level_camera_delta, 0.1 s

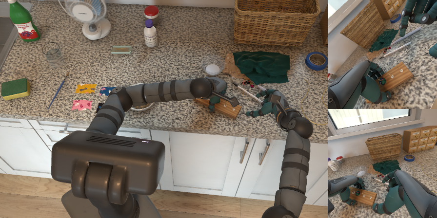R 241 922 609, -60 71 37, 52 0 85, 44, tips 15 6 124, 15 87 126, 6 43 74, -10 41 65, -22 39 59. L 129 998 676, 0 100 0, -51 0 -86, 51, tips 15 -14 125, 21 -79 126, 4 -79 125, -12 -79 122, -27 -81 110. Camera 1015, -5 84 55, 100 6 0

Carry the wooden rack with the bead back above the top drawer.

R504482498500500500499t500500500i500500500m500500500r500500500l500500500 L500500500500500500477t502476495i499512498m500506498r500504500l500504499
